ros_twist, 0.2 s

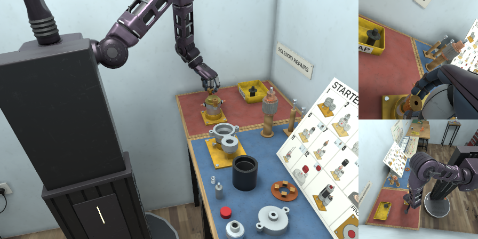R 157 -513 116, 0 0 -100, -74 -67 0, 26, tips 13 20 105, 20 58 105, 5 58 106, -9 33 55, -18 33 50. Base. Camera -776 -179 645, 81 -16 -56, -27 -96 -11

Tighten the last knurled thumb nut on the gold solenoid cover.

twist: {linear: {x: 0.000, y: 0.000, z: 0.000}, angular: {x: 0.01, y: 0.02, z: 2.12}}
gripper: {position: 0.026}
thumb: {thumb_x: 0.000, thumb_y: 0.000, thumb_z: 0.000}
index: {index_x: 0.000, index_y: 0.000, index_z: 0.000}
middle: {middle_x: 0.000, middle_y: 0.000, middle_z: 0.000}
ring: {ring_x: 0.000, ring_y: 0.000, ring_z: 0.000}
little: {little_x: 0.000, little_y: 0.000, little_z: 0.000}
cmd_vel: {linear: {x: 0.000, y: 0.000}, angular: {z: 0.00}}
